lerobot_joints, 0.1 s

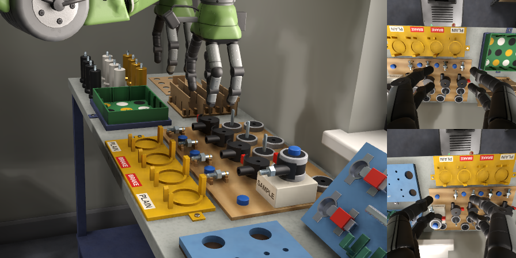R joints -16 -38 84 67 118 150 45, 406 -106 191, 0 0 -100, 1 100 0, 70, tips 18 -43 146, 18 43 147, -18 43 147, -18 -43 147. L joints -16 -36 82 69 116 153 42, 406 104 191, 0 0 -100, 1 100 0, 70, tips 18 43 147, 18 -43 147, -18 -43 147, -18 43 147. Torso joints 779. Base. Camera 59 -878 442, 35 86 -36, 93 -36 5
{"right_j1.pos": -15.7, "right_j2.pos": -38.0, "right_j3.pos": 84.5, "right_j4.pos": 66.9, "right_j5.pos": 118.4, "right_j6.pos": 149.5, "right_j7.pos": 44.8, "right_grip.pos": 55, "right_thumb_x.pos": 18.4, "right_thumb_y.pos": -42.7, "right_thumb_z.pos": 146.5, "right_index_x.pos": 18.4, "right_index_y.pos": 42.8, "right_index_z.pos": 146.6, "right_middle_x.pos": -18.4, "right_middle_y.pos": 42.8, "right_middle_z.pos": 146.6, "right_ring_x.pos": -18.4, "right_ring_y.pos": -42.8, "right_ring_z.pos": 146.6, "left_j1.pos": -16.2, "left_j2.pos": -36.1, "left_j3.pos": 81.7, "left_j4.pos": 68.8, "left_j5.pos": 116.0, "left_j6.pos": 152.6, "left_j7.pos": 41.6, "left_grip.pos": 55, "left_thumb_x.pos": 18.4, "left_thumb_y.pos": 42.8, "left_thumb_z.pos": 146.7, "left_index_x.pos": 18.4, "left_index_y.pos": -42.7, "left_index_z.pos": 146.8, "left_middle_x.pos": -18.4, "left_middle_y.pos": -42.7, "left_middle_z.pos": 146.8, "left_ring_x.pos": -18.4, "left_ring_y.pos": 42.7, "left_ring_z.pos": 146.8, "t1.pos": 779.0, "forward.pos": 0.0, "left.pos": 0.0, "turn_left.pos": 0.0}

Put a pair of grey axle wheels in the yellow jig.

{"right_j1.pos": -15.8, "right_j2.pos": -38.3, "right_j3.pos": 85.1, "right_j4.pos": 66.7, "right_j5.pos": 118.1, "right_j6.pos": 149.9, "right_j7.pos": 44.5, "right_grip.pos": 55, "right_thumb_x.pos": 18.4, "right_thumb_y.pos": -42.4, "right_thumb_z.pos": 146.6, "right_index_x.pos": 18.4, "right_index_y.pos": 43.2, "right_index_z.pos": 146.6, "right_middle_x.pos": -18.4, "right_middle_y.pos": 43.2, "right_middle_z.pos": 146.6, "right_ring_x.pos": -18.4, "right_ring_y.pos": -43.2, "right_ring_z.pos": 146.6, "left_j1.pos": -16.2, "left_j2.pos": -36.3, "left_j3.pos": 82.3, "left_j4.pos": 68.6, "left_j5.pos": 115.6, "left_j6.pos": 152.9, "left_j7.pos": 41.3, "left_grip.pos": 55, "left_thumb_x.pos": 18.4, "left_thumb_y.pos": 42.6, "left_thumb_z.pos": 146.8, "left_index_x.pos": 18.4, "left_index_y.pos": -43.5, "left_index_z.pos": 146.7, "left_middle_x.pos": -18.4, "left_middle_y.pos": -43.5, "left_middle_z.pos": 146.7, "left_ring_x.pos": -18.4, "left_ring_y.pos": 43.5, "left_ring_z.pos": 146.7, "t1.pos": 758.3, "forward.pos": 0.1, "left.pos": 0.1, "turn_left.pos": 0.0}
